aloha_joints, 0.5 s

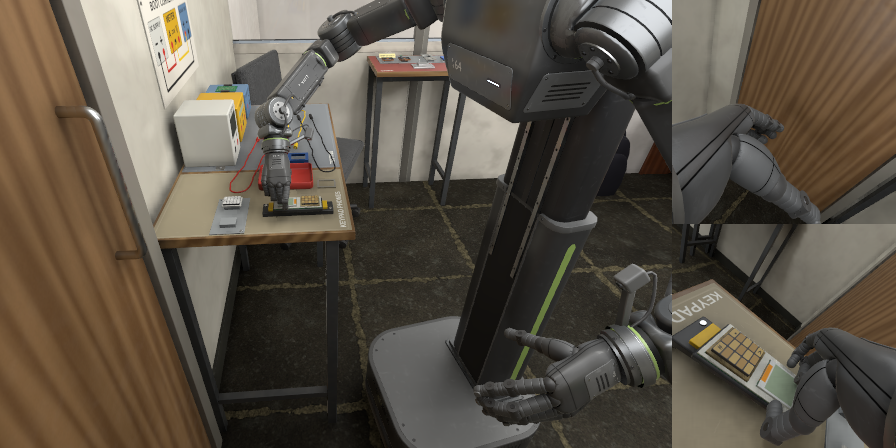R joints 53 54 -86 95 -81 41 126, 437 -174 23, -4 1 -100, 19 98 1, 27, tips 13 12 91, 13 66 92, 5 36 61, -9 34 53, -18 32 47. L joints -48 7 46 121 95 -49 4, 263 374 106, 52 -71 -48, -78 -62 7, 81, tips 13 10 103, 18 -89 104, 3 -90 105, -11 -90 102, -24 -88 86. Torso joints 805. Base. Camera 531 603 517, -21 -79 -58, -97 26 1
[-0.843, 0.129, 0.795, 2.104, 1.666, -0.849, 0.069, 1.00, 0.013, 0.010, 0.103, 0.018, -0.089, 0.104, 0.003, -0.090, 0.105, -0.011, -0.090, 0.102, -0.024, -0.088, 0.086, 0.929, 0.944, -1.500, 1.658, -1.410, 0.708, 2.202, 0.33, 0.013, 0.012, 0.091, 0.013, 0.066, 0.092, 0.005, 0.036, 0.061, -0.009, 0.034, 0.053, -0.018, 0.032, 0.047, 0.805, 0.000, 0.000, 0.000]

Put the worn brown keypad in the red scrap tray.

[-0.843, 0.129, 0.796, 2.104, 1.666, -0.850, 0.068, 1.00, 0.013, 0.010, 0.103, 0.018, -0.089, 0.104, 0.003, -0.090, 0.105, -0.011, -0.090, 0.102, -0.024, -0.088, 0.086, 0.942, 1.044, -1.531, 1.873, -1.559, 0.660, 2.369, 0.33, 0.013, 0.012, 0.091, 0.013, 0.066, 0.092, 0.005, 0.037, 0.061, -0.009, 0.034, 0.055, -0.018, 0.032, 0.049, 0.805, 0.000, 0.000, 0.000]
